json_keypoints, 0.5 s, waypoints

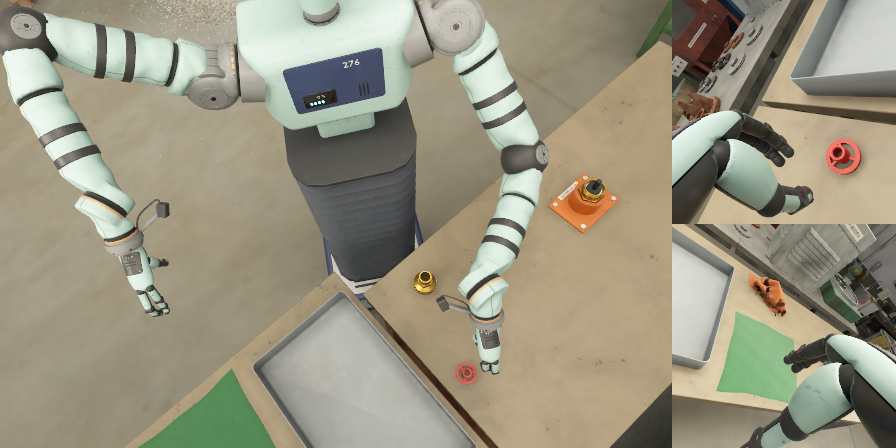R 378 -414 341, 0 0 -100, 100 0 0, 81, tips 13 -10 103, 18 89 104, 3 90 105. L 576 189 98, -1 2 -100, -100 -5 1, 33, tips 13 -17 104, 18 -62 105, 3 -62 106. Base. Camera 692 11 1112, -43 -8 -90, 15 98 -16
{"right": {"points": [377.6, -414.5, 460.6, 327.3, -414.4, 340.6, 427.9, -414.5, 340.6], "thumb": [12.6, -10.3, 103.3], "index": [17.8, 89.0, 104.3], "middle": [3.4, 89.6, 105.3]}, "left": {"points": [576.7, 187.3, 217.7, 549.5, 187.8, 97.9, 602.2, 190.5, 97.5], "thumb": [12.9, -16.9, 104.3], "index": [17.7, -62.1, 105.4], "middle": [3.3, -62.3, 105.5]}, "base": [0.0, 0.0, 0.000]}

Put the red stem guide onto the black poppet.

{"right": {"points": [377.6, -415.0, 460.3, 327.5, -414.8, 340.2, 428.1, -414.9, 340.3]}, "left": {"points": [605.0, 156.0, 185.1, 578.3, 156.4, 65.2, 631.2, 156.9, 65.1], "thumb": [12.4, -17.4, 104.3], "index": [17.7, -61.6, 105.4], "middle": [3.3, -61.6, 105.5]}, "base": [0.1, -0.2, -0.001]}
